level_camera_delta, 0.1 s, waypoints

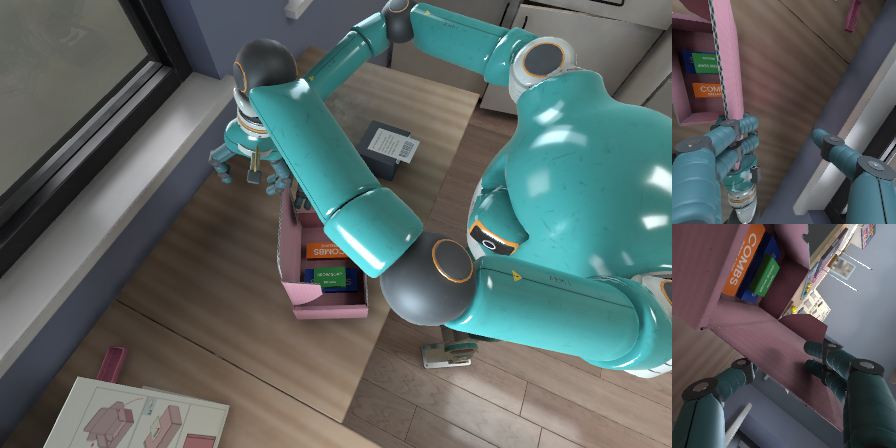R -114 673 405, 0 27 -96, 59 -78 -22, 44, tips 0 -31 146, 12 29 146, -12 31 147. L -169 521 366, -31 95 1, -95 -31 0, 58, tips 0 39 145, 12 -36 146, -12 -36 146. Base. Camera 824, -4 88 47, 100 4 0

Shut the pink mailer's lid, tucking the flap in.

R499500501500500500499t500500500i500500500m500500500 L498512503500499502503t500501500i500496501m500496501 B500500500
